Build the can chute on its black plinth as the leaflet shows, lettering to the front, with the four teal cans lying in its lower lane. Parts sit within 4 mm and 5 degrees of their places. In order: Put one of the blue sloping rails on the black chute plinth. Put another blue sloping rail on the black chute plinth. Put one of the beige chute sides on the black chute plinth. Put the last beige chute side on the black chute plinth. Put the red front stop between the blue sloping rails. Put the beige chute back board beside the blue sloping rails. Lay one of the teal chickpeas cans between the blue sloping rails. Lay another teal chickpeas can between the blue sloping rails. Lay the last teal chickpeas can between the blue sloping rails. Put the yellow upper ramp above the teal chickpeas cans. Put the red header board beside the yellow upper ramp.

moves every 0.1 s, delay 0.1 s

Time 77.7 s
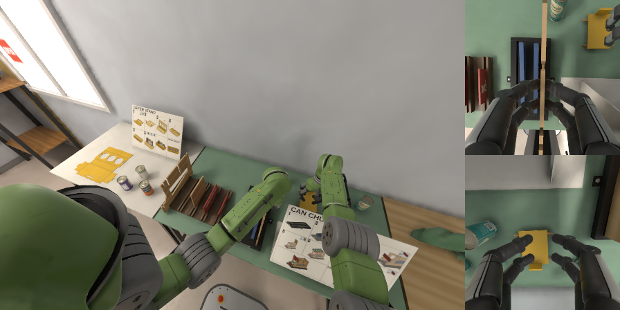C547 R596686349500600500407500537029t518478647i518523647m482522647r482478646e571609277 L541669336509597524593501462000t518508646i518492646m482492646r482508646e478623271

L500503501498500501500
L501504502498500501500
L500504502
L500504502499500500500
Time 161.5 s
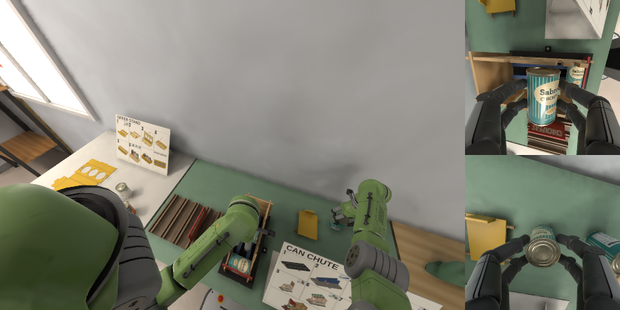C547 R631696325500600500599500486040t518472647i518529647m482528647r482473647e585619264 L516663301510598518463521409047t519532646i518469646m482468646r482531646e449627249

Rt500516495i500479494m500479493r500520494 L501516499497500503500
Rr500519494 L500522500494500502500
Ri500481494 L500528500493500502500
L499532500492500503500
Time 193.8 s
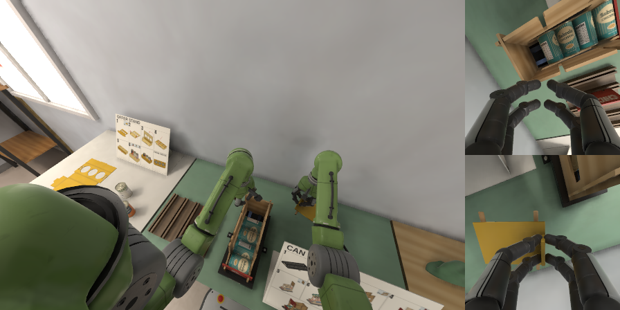C547 R576666336492600498420495559000t519494646i518510646m482509645r482493646e562624266 L511656336509599510421513441009t519514645i518489644m482490643r482511644e467623269

R487481497500480501500 L482507517498519502500
R487480497500481501500 L483509517499519503500
R486480496500481502500 L485511517500519503500m500497501
R486480496500480502500 L487513517500519503500
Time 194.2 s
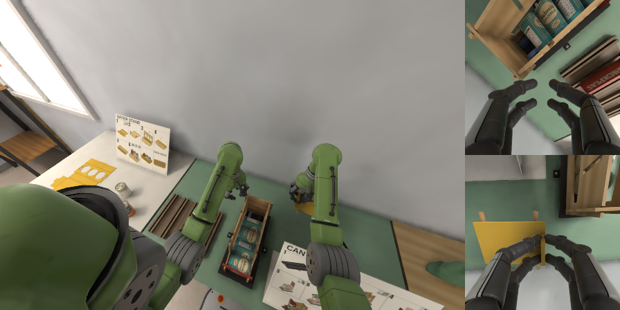C547 R571659335492600496406494535000t519494646i518510646m482509645r482493646e560619266 L503660343508600505407509465019t519518647i518483647m482482647r482517647e468624275

R487481496500480501500 L488515516500519502500
R487481496500480501500 L489517513500519502500
R487480496500480501500 L489516511501518502500
R486480497501480501500 L490514509501516502500
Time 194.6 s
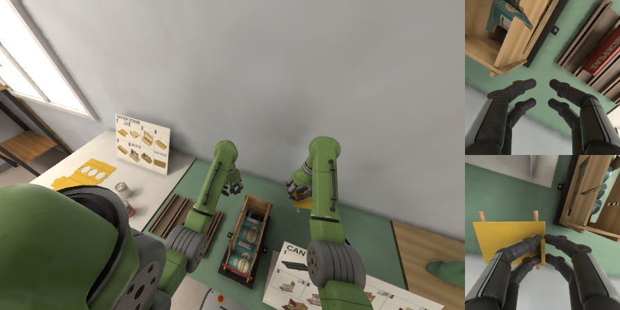C547 R565651334492599494400492506000t519494646i518510646m482509645r482493646e558610265 L499667350506600502401506492020t519518647i518482647m482482647r482518647e468628280

R487480496501480501500 L492511507501512501500
R487480496500480501500 L495507504501508501500
R487480496500481501500 L497503501501505501500
R487480496501481501500 L499501499
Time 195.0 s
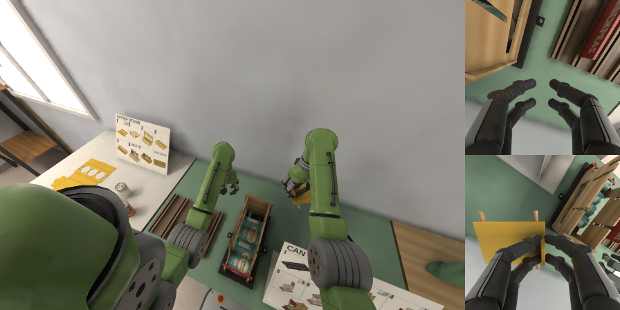C547 R560643333492599493403491477000t519494646i518510646m482509645r482493646e556602264 L496671353504600502400504508020t519518647i518482647m482482647r482518647e468630282

R487482496501481502500
R489483497500483501500
R492486498500487501500 L500499499
R494491498500491501500
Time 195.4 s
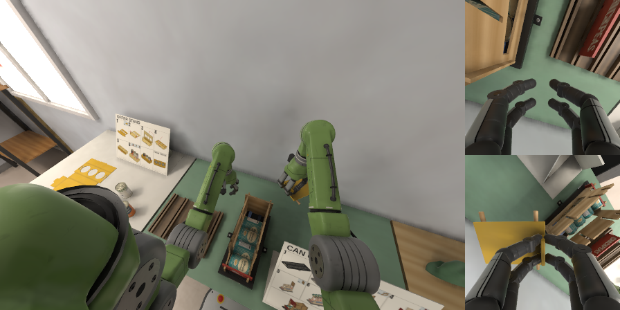C547 R555636332493599492412490453000t519494646i518510646m482509645r482493646e554594263 L496672353504600502400504509020t519518647i518482647m482482647r482518647e468630282

R497495498
R499497498500498500500
hold
hold
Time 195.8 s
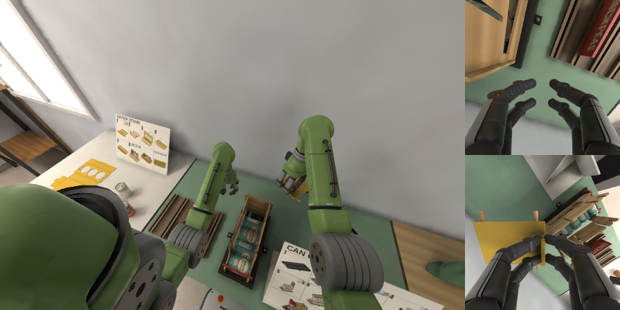C547 R554634332493599491416489448000t519494646i518510646m482509645r482493646e553593263 L496672353504600502400504509020t519518647i518482647m482482647r482518647e468630281

hold
hold
hold
R501500499
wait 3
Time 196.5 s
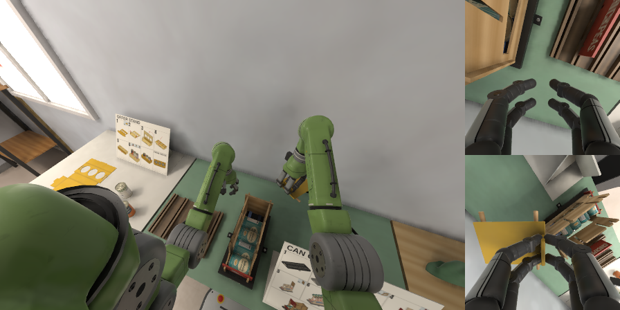C547 R554634332493599491416489448000t519494646i518510646m482509645r482493646e553593263 L496671353504600502400504509020t519518647i518482647m482482647r482518647e468630281

R500497498 L500497499
R500491498e500492500 L500492499e500492501
R500486499e500487501 L500487499e500487501
R500486499e500487501 L500487498e500486501
L500493498
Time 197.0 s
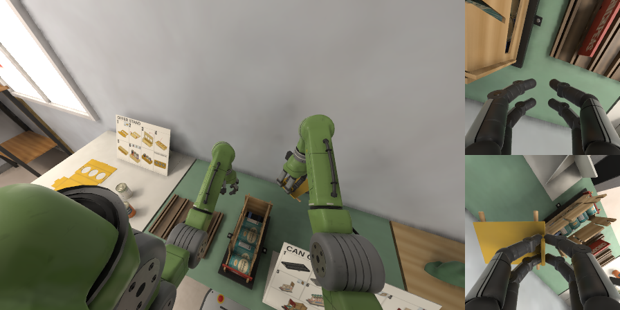C547 R554634332493599491416489448000t519494646i518510646m482509645r482493646e553592263 L496671353504600502400504509020t519518647i518482647m482482647r482518647e468629281

hold
hold
Rm500477489
hold
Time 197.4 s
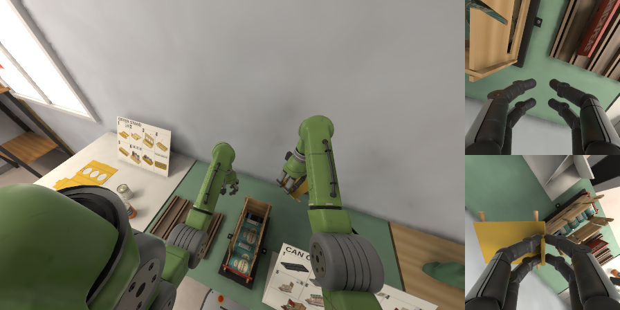C547 R554634332493599491416489448000t519494646i518510646m482509645r482493646e553593263 L496671353504600502400504509020t519518647i518482647m482482647r482518647e468630281

B499500500
B492502500
B480506500
B465510500
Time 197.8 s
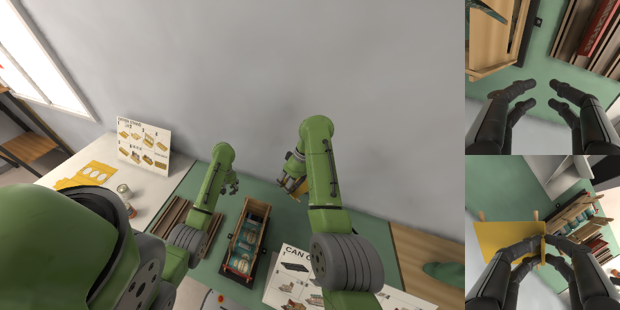C547 R554634332492599491416489448000t519494646i518510646m482509646r482493646e551593260 L495672352504600502400503509020t519518647i518482647m482482647r482518647e466629278

B453513500
R494495492501500499500 B444515500
B440516500
B441516500
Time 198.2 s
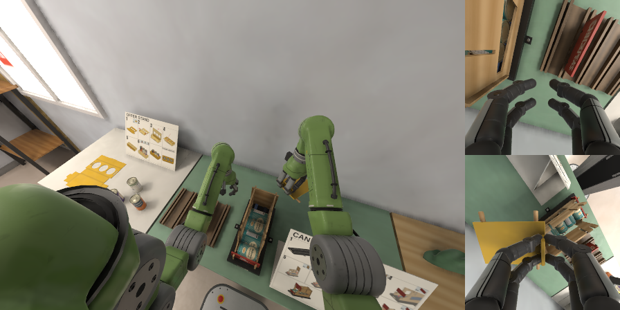C547 R553633331493599492415489448000t519494646i518510646m482509646r482493646e551593259 L495671352504600502400504509020t519518647i518482647m482482647r482518647e466630277

B447514500
B456512500
B468509500
B483505500
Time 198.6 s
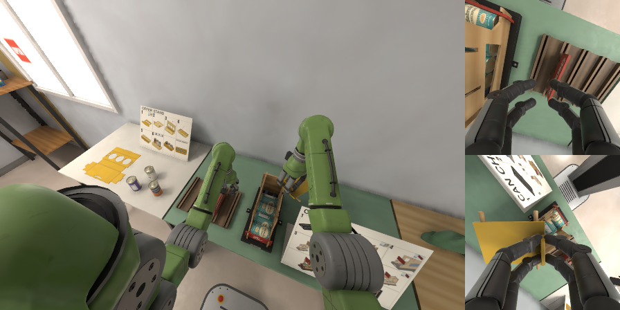C547 R555633333493599492415490448000t519494646i518510646m482509646r482493646e554593264 L496671354504600503400504509020t519518647i518482647m482482647r482518647e469630283

R503502502
hold
hold
hold
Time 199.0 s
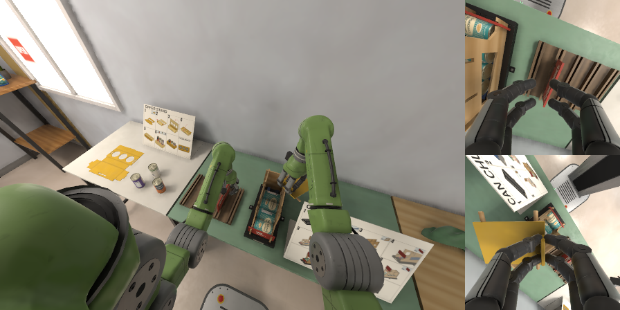C547 R554634332493599491415489448000t519494646i518510646m482509646r482493646e554593264 L496671353504600502400504509020t519518647i518482647m482482647r482518647e469630282

hold
hold
hold
hold
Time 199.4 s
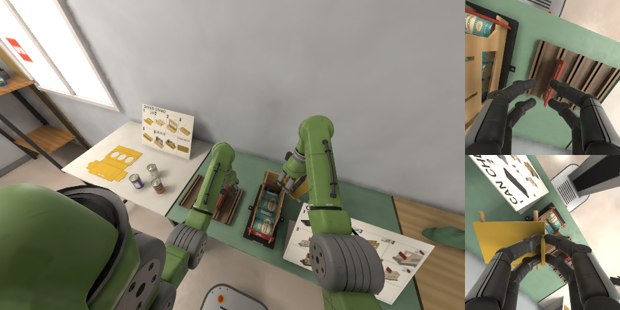C547 R554634332493599492415489448000t519494646i518510646m482509646r482493646e553593263 L496671353504600503400504509020t519518647i518482647m482482647r482518647e468630281

hold
hold
R498502499500497500500 L498501502500503500500
R494503498500493500500 L495503504500507501500
